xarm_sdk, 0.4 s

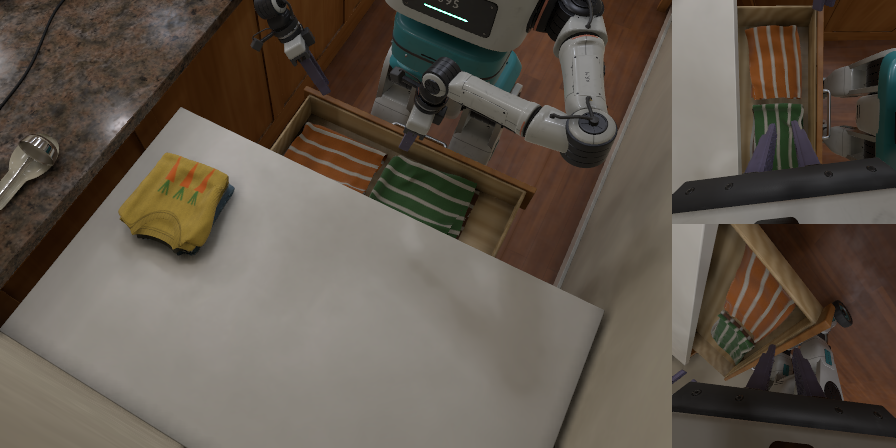R 210 -268 832, 1 56 -83, -76 -54 -37, 32. L 303 17 910, 0 -18 -98, -99 -15 3, 28. Base. Camera 1093 274 2121, -38 -22 -90, -49 87 0
right.set_servo_cartesian([209.6, -268.0, 831.8, -156.2, 24.7, -44.0])
right.set_gripper_position(213)
left.set_servo_cartesian([303.3, 17.4, 909.9, 178.3, -10.3, -81.3])
left.set_gripper_position(188)
base.move(0.0, 0.0, 0.0)

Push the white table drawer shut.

right.set_servo_cartesian([168.8, -264.7, 815.1, -149.9, 20.7, -31.0])
left.set_servo_cartesian([321.6, 55.3, 928.7, 178.2, -9.6, -79.6])
base.move(-0.2, 0.0, 0.0)
